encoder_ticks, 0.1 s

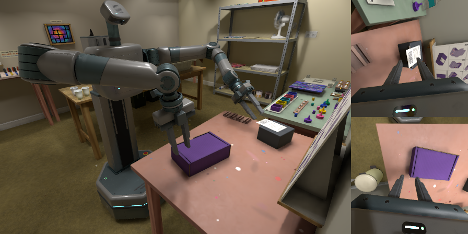R joints 107 33 -111 84 -70 72 62, 699 -182 142, 5 16 -99, 26 95 17, 40. L joints 98 58 -117 102 -143 28 -25, 782 336 101, 79 -23 -58, 55 -16 82, 50. Torso joints 613. Base. Camera 1040 -570 524, -61 65 -45, 74 67 -3
3264,2425,789,3007,1249,2864,2748,40,3167,2705,718,3210,425,2368,1769,50,613,0,0,2048

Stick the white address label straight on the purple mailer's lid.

3264,2425,789,3006,1249,2864,2748,40,3159,2669,719,3159,445,2350,1759,50,613,0,0,2048
